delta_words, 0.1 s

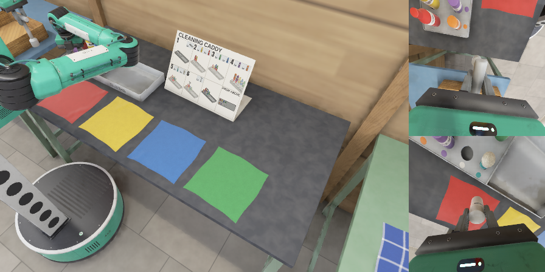R -612 833 1114, 0 100 -2, 99 0 14, 35. L -896 739 1284, 0 100 0, -54 0 -84, 21. Base. Camera 1008, 0 79 61, 100 0 0

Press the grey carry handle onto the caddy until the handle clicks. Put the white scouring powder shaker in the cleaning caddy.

R left 34 down 2 away 28 ccw 3 close 34 L right 0 tipaway 0 close 21 B500500500
